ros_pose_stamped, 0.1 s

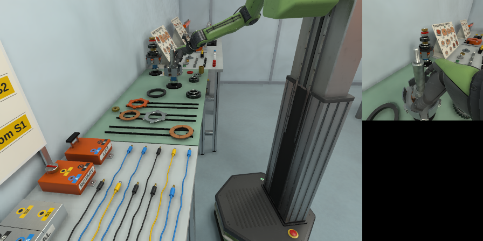R 432 -513 943, 58 11 -81, 19 -98 1, 57, tips 16 -1 125, 15 99 125, 6 44 74, -10 40 66. Base. Camera 493 761 1303, -6 -86 -51, -99 10 -4
pose: {position: {x: 0.4318, y: -0.5133, z: 0.9429}, orientation: {x: -0.945, y: -0.094, z: -0.311, w: 0.025}}
gripper: {position: 0.0575}
thumb: {thumb_x: 0.0156, thumb_y: -0.0011, thumb_z: 0.1252}
index: {index_x: 0.0150, index_y: 0.0989, index_z: 0.1255}
middle: {middle_x: 0.0064, middle_y: 0.0439, middle_z: 0.0738}
ring: {ring_x: -0.0100, ring_y: 0.0403, ring_z: 0.0660}
base: {forward: 0.0000, left: 0.0000, turn_left: 0.000}

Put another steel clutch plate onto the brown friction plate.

pose: {position: {x: 0.4308, y: -0.5125, z: 0.9436}, orientation: {x: -0.945, y: -0.095, z: -0.311, w: 0.025}}
gripper: {position: 0.0667}
thumb: {thumb_x: 0.0147, thumb_y: -0.0110, thumb_z: 0.1223}
index: {index_x: 0.0149, index_y: 0.0989, index_z: 0.1255}
middle: {middle_x: 0.0064, middle_y: 0.0439, middle_z: 0.0740}
ring: {ring_x: -0.0099, ring_y: 0.0407, ring_z: 0.0666}
